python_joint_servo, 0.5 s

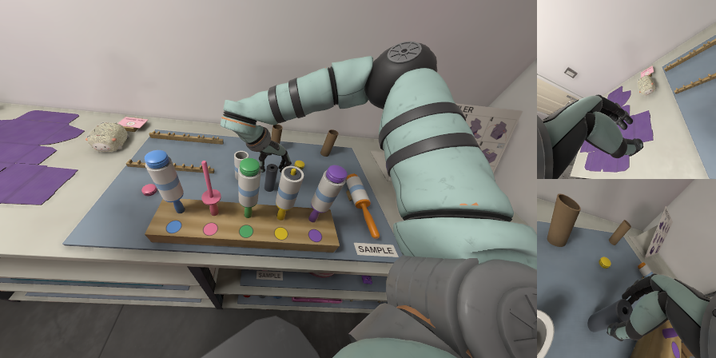R joints 118 59 -114 100 -123 120 -60, 501 -280 924, 0 0 -100, -26 -97 0, 44, tips 12 11 105, 18 68 105, 3 68 106. L joints 106 76 -72 92 107 -86 67, 616 273 1097, 2 0 -100, -100 1 -2, 27, tips 13 -19 104, 18 -59 105, 3 -59 105. Torso joints 187. Base. Head -29 37. Camera 172 -42 1305, 56 -39 -73, -48 -87 10
right.servo_j([2.060, 1.037, -1.985, 1.746, -2.139, 2.090, -1.042])
right.gripper.move(0.044)
right.move_thumb(0.012, 0.011, 0.105)
right.move_index(0.018, 0.068, 0.105)
right.move_middle(0.003, 0.068, 0.106)
left.servo_j([1.852, 1.331, -1.261, 1.603, 1.868, -1.496, 1.165])
left.gripper.move(0.027)
left.move_thumb(0.013, -0.019, 0.104)
left.move_index(0.018, -0.059, 0.105)
left.move_middle(0.003, -0.059, 0.105)
torso.move(0.187)
base.move(0.000, 0.000, 0.000)
head.move(-0.515, 0.646)

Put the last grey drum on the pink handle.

right.servo_j([2.049, 1.034, -1.983, 1.747, -2.141, 2.081, -1.032])
right.gripper.move(0.028)
right.move_thumb(0.013, 0.019, 0.104)
right.move_index(0.018, 0.059, 0.105)
right.move_middle(0.003, 0.058, 0.106)
left.servo_j([1.852, 1.332, -1.261, 1.604, 1.868, -1.496, 1.165])
left.gripper.move(0.028)
left.move_index(0.018, -0.060, 0.105)
